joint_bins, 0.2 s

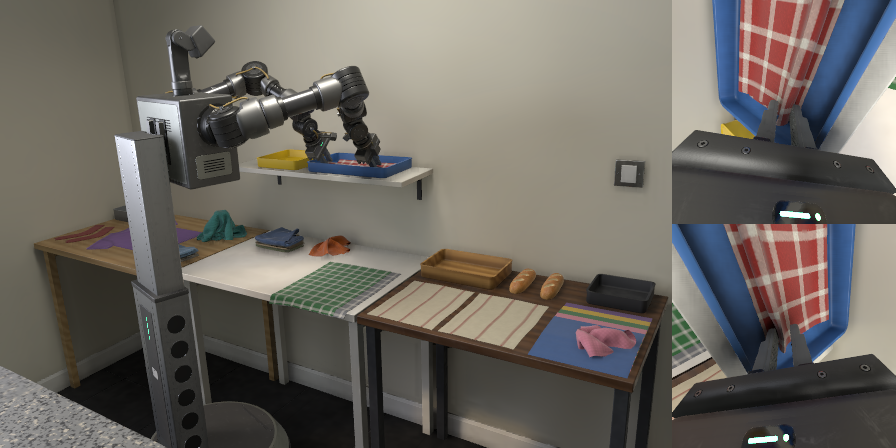R joints 107 26 -123 92 -38 -15 47, 706 -171 1194, 60 19 -77, 74 24 63, 19. L joints 109 -7 -121 86 -73 -15 112, 636 42 1194, 60 20 -78, -74 -24 -63, 19. Torso joints 939. Base. Camera -759 -1875 1645, 57 77 -29, 79 -61 -6

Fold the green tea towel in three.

128 129 129 130 128 128 129 48 129 128 129 130 128 128 128 48 128 128 128 128
